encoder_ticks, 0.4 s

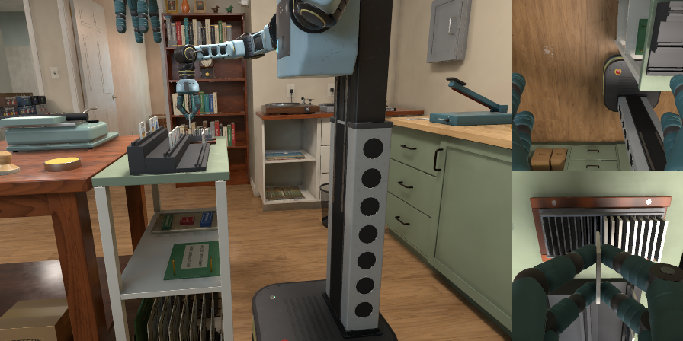R joints 80 78 -88 114 -95 83 35, 416 -346 910, 0 1 -100, -100 0 0, 0, tips 19 -5 130, 19 7 131, -19 7 131, -19 -6 131. L joints 121 60 -100 105 -71 102 -45, 438 268 1114, 0 0 -100, 0 -100 0, 112, tips 19 66 131, 19 -66 131, -19 -66 131, -19 66 131. Torso joints 696. Base. Camera 293 964 1005, -9 -97 -24, -99 10 -2
2953,2940,1045,3341,964,2990,2452,0,19,-5,130,19,7,131,-19,7,131,-19,-6,131,3421,2736,913,3245,1241,3213,1542,112,19,66,131,19,-66,131,-19,-66,131,-19,66,131,696,0,0,2048

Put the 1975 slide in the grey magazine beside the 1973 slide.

2948,2953,1044,3337,961,2987,2436,0,19,17,117,19,-27,106,-19,-26,106,-19,26,107,3421,2736,912,3245,1240,3213,1542,112,19,66,131,19,-66,131,-19,-66,131,-19,66,131,696,0,0,2048
